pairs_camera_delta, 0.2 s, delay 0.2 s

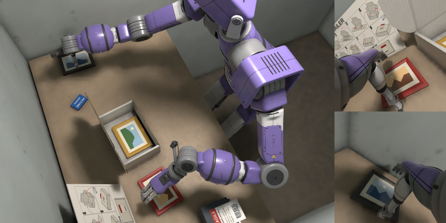R -449 -273 1510, -1 43 91, -37 -84 39, 96, tips 15 -24 116, 21 117 117, 4 118 118, -13 119 114. L -28 289 1230, -1 45 89, 84 -48 25, 96, tips 15 29 113, 21 -122 113, 4 -123 114, -13 -124 110. Base. Camera 2092, 0 -44 -90

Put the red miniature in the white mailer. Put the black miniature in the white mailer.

R: position x=+0 y=+13 z=+24 thumb thumb_x=+0 thumb_y=-6 thumb_z=-4 index index_x=+0 index_y=+5 index_z=-4 middle middle_x=+0 middle_y=+5 middle_z=-4 ring ring_x=+0 ring_y=+5 ring_z=-4 | L: position x=-2 y=+11 z=+25 rotation rx=+0.0 ry=+0.0 rz=+0.1 thumb thumb_x=+0 thumb_y=+1 thumb_z=+0 index index_x=+0 index_y=+0 index_z=+0 middle middle_x=+0 middle_y=+1 middle_z=+1 ring ring_x=+0 ring_y=+0 ring_z=+0 | base forward=+0 left=+0 turn_left=+0.0
